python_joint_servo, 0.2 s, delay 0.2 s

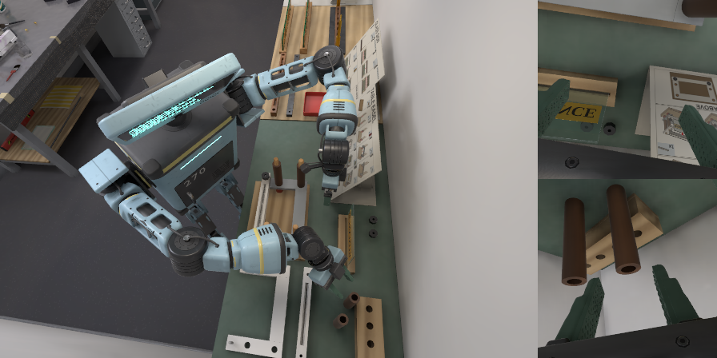R joints 111 0 -109 59 -111 55 -114, 687 21 177, 64 6 -77, -10 100 0, 50. L joints 132 46 -117 106 -74 79 -95, 458 242 212, 0 0 -100, -51 86 0, 110. Torso joints 488. Base. Camera 703 -197 1084, -42 32 -85, 72 69 -9
right.servo_j([1.939, 0.001, -1.908, 1.024, -1.938, 0.962, -1.996])
right.gripper.move(0.050)
left.servo_j([2.302, 0.799, -2.042, 1.854, -1.286, 1.372, -1.652])
left.gripper.move(0.110)
torso.move(0.488)
base.move(0.000, 0.000, 0.000)

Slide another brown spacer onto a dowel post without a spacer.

right.servo_j([1.832, -0.102, -1.904, 0.750, -1.907, 0.881, -2.145])
